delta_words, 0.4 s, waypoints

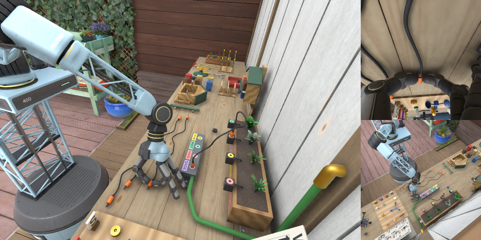R -79 580 408, -6 90 -43, 94 -8 -32, 8, tips 0 -18 157, 30 120 161, 0 13 160, -30 111 168. Camera 586, 3 56 83, 100 -5 0

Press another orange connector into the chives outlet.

R up 6 cw 1 close 8t500521487i500492506m500467474r500488507
